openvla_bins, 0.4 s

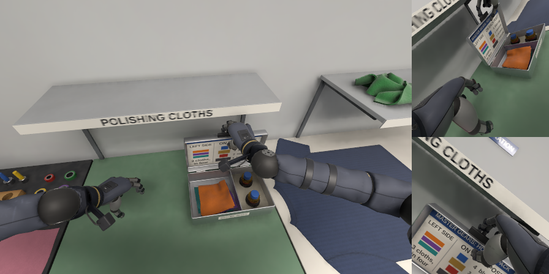R 80 4 659, -18 17 97, -22 -97 13, 34, tips 15 22 124, 24 72 126, 6 71 125, -10 40 66, -21 39 59. L -242 209 579, 4 68 74, -43 68 -60, 70, tips 15 -4 124, 24 -90 125, 6 -89 125, -10 -41 66, -21 -39 60. Head 0 43. Camera 721, 0 -73 -68

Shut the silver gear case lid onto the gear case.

131 139 114 108 133 123 87 128 128 128 127 127 128 128 128 128 128 128 128 128 128 128 128 128 128 128 128 128 187 128 128 128 128 128 128 128 128 128 128 128 128 128 128 128 128 128
